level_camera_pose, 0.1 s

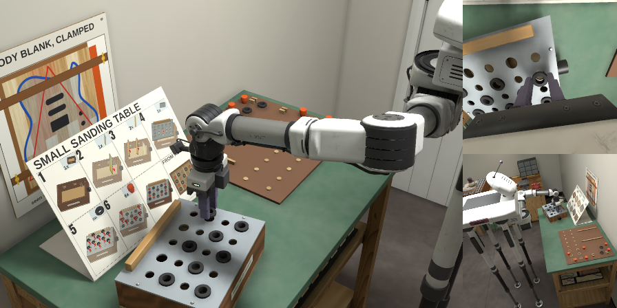R -53 785 922, 0 100 0, 39 1 92, 30. Base. Camera 1758, 0 57 82, 100 0 0
R487696480500600500539501592030 B500500500

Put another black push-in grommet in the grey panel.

R486697481500600500539501592000
